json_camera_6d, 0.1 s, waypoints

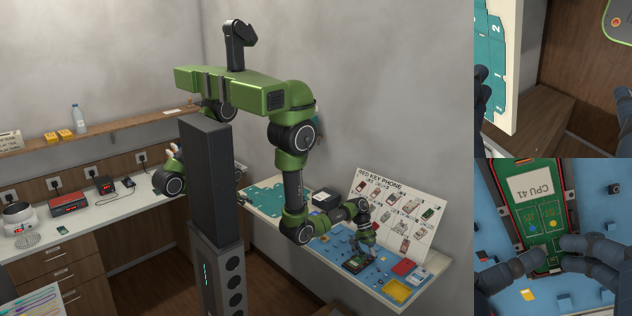R 548 431 1419, 3 88 47, -48 -40 78, 13, tips 0 -16 129, 12 14 131, -12 14 130. L 19 272 1638, 39 67 64, -63 69 -34, 126, tips 0 75 145, 12 -74 147, -12 -74 147. Base. Camera 1931, -6 -91 -41
{"right": {"position": [0.548, 0.431, 1.419], "rotation": [-0.875, 0.251, -0.413, -0.483, -0.399, 0.780], "gripper": 0.013, "thumb": [0.000, -0.016, 0.129], "index": [0.012, 0.014, 0.131], "middle": [-0.012, 0.014, 0.130]}, "left": {"position": [0.019, 0.272, 1.638], "rotation": [0.671, 0.268, -0.692, -0.632, 0.695, -0.344], "gripper": 0.126, "thumb": [0.000, 0.075, 0.145], "index": [0.012, -0.074, 0.147], "middle": [-0.012, -0.074, 0.147]}, "base": [0.000, 0.000, 0.000]}

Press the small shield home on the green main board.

{"right": {"position": [0.548, 0.445, 1.424], "rotation": [-0.876, 0.243, -0.418, -0.483, -0.405, 0.776], "gripper": 0.025, "thumb": [0.000, -0.027, 0.137], "index": [0.012, 0.015, 0.132], "middle": [-0.012, 0.015, 0.130]}, "left": {"position": [0.020, 0.272, 1.638], "rotation": [0.671, 0.270, -0.691, -0.634, 0.692, -0.344], "gripper": 0.126, "thumb": [0.000, 0.075, 0.145], "index": [0.012, -0.074, 0.147], "middle": [-0.012, -0.074, 0.147]}, "base": [-0.001, 0.000, 0.000]}
